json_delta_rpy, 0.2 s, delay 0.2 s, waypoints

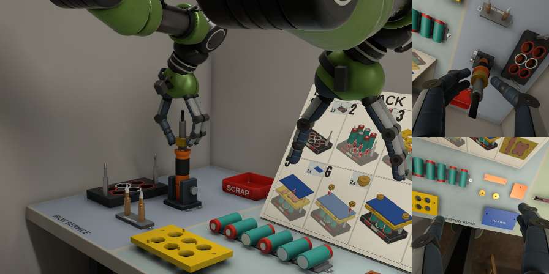R 518 22 1002, 4 2 -100, 44 -90 0, 126, tips 0 -75 146, 12 74 147, -12 74 147. L 546 495 949, 3 -9 -100, -42 90 -9, 35, tips 0 27 146, 12 -26 146, -12 -26 146. Base. Camera -47 -471 1178, 55 81 -20, 83 -56 1

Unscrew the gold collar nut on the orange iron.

{"right": {"position": {"x": -0.2, "y": 0.1, "z": 0.2}, "rotation": {"roll": 0.1, "pitch": -0.1, "yaw": 0.0}}, "left": {"position": {"x": -0.5, "y": 0.5, "z": -0.2}, "rotation": {"roll": 0.4, "pitch": -0.3, "yaw": -55.0}, "thumb": {"thumb_x": 0.0, "thumb_y": 0.0, "thumb_z": -0.8}, "index": {"index_x": 0.0, "index_y": 0.5, "index_z": -0.1}, "middle": {"middle_x": 0.0, "middle_y": -0.1, "middle_z": -0.1}}, "base": {"forward": 0.3, "left": 0.0, "turn_left": 0.0}}
